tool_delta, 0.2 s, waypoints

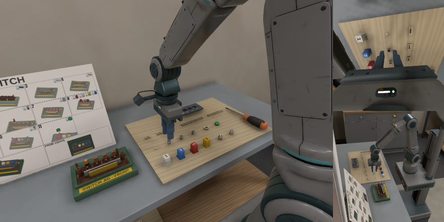R -9 362 484, 0 100 0, -46 0 89, 24. Camera 1270, -2 49 87, 100 4 0

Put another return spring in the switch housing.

R498500510500499497500
